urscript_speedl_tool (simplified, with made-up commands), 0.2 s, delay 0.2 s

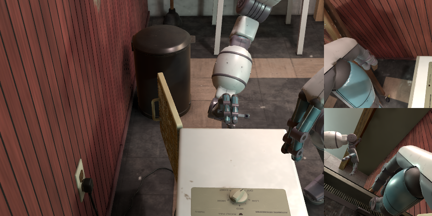R 189 886 1084, -6 0 -100, 0 -100 0, 15, tips 22 41 153, 30 76 154, 6 76 154. L 272 541 628, 0 100 0, 81 0 59, 119, tips 22 14 152, 30 -130 154, 6 -130 154. Camera 1436, -2 60 80, 100 4 0

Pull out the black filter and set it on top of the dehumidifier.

right: speedl(in_tool([-0.001, -0.039, 0.085, 0.00, 0.00, 0.00]), a=5)
right: rq_move(223)
right: set_thumb([0.000, 0.000, 0.000])
right: set_index([0.000, 0.000, 0.000])
right: set_middle([0.000, 0.000, 0.000])
left: speedl(in_tool([0.000, 0.000, 0.000, 0.00, 0.00, 0.00]), a=5)
left: rq_move(0)
left: set_thumb([0.000, 0.000, 0.000])
left: set_index([0.000, 0.000, 0.000])
left: set_middle([0.000, 0.000, 0.000])
